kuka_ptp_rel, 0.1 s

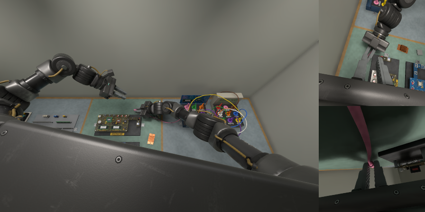R joints 42 -12 -83 41 -24 4 -149, 465 247 19, 9 82 -57, -99 10 0, 11. L joints 36 61 -40 111 -68 5 -132, 450 288 213, 13 -63 -77, -98 -20 0, 21. Torso joints 880. Base. Head 12 60. Camera 116 14 759, 49 10 -87, 20 -98 0

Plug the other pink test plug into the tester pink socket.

R: PTP_REL {A1 0.68, A2 1.84, A3 1.42, A4 5.95, A5 -1.79, A6 -4.29, A7 3.30}
R: GRIP(0.4)
L: PTP_REL {A1 -0.02, A2 0.02, A3 0.00, A4 -0.09, A5 0.02, A6 0.06, A7 -0.09}
L: GRIP(21.2)
